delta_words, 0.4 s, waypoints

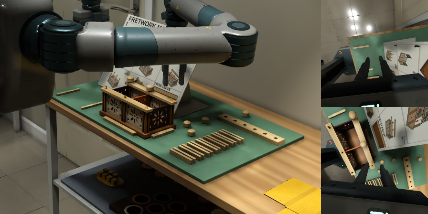R 68 576 1616, 0 100 0, 97 0 25, 42. L -228 583 1900, 0 100 0, 74 0 67, 36. Camera 747, 2 38 92, 100 -5 0

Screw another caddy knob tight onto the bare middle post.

R right 39 down 34 near 21 ccw 52 L up 1 tipaway 0
